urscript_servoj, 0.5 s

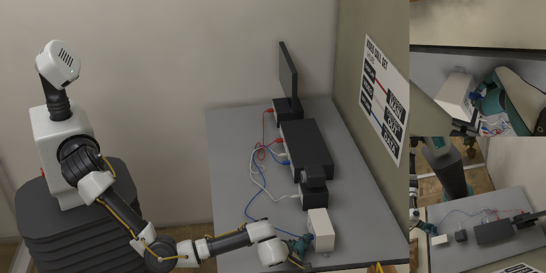R joints 27 36 71 69 -59 134, 624 -423 42, 88 47 -2, -3 2 -100, 0, tips 15 38 123, 16 59 126, 7 45 63, -10 43 56, -22 41 52. Torso joints 319. Base. Camera 27 -1292 1192, 26 78 -57, 92 -38 -10
servoj([0.4626, 0.6273, 1.2383, 1.2102, -1.0329, 2.3310])
rq_move(255)
set_thumb([0.015, 0.038, 0.123])
set_index([0.016, 0.059, 0.126])
set_middle([0.007, 0.045, 0.063])
set_ring([-0.010, 0.043, 0.056])
set_little([-0.022, 0.041, 0.052])
set_torso([0.319])
set_base([0.000, 0.000, 0.0000])

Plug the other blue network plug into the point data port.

servoj([0.4504, 0.6297, 1.2532, 1.2109, -1.0220, 2.3330])
set_thumb([0.021, 0.061, 0.113])
set_index([0.022, 0.029, 0.111])
set_ring([-0.011, 0.043, 0.057])
set_base([0.000, 0.000, 0.0004])
